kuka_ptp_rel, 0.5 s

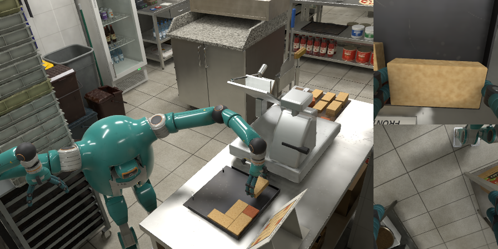R joints 134 118 -66 128 131 -115 -40, 271 -358 262, 0 0 -100, 0 100 0, 126, tips 0 -75 146, 12 74 147, -12 74 147. L joints 105 86 -82 69 -77 87 115, 557 495 70, 0 -1 -100, -33 95 -1, 105, tips 0 62 146, 12 -60 147, -12 -60 147. Torso joints 403. Base. Camera 1433 -196 1190, -76 33 -56, 46 88 -12

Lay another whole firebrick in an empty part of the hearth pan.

L: PTP_REL {A1 -2.34, A2 -7.44, A3 0.04, A4 -12.79, A5 -0.41, A6 -1.51, A7 -6.06}
L: GRIP(89.8)
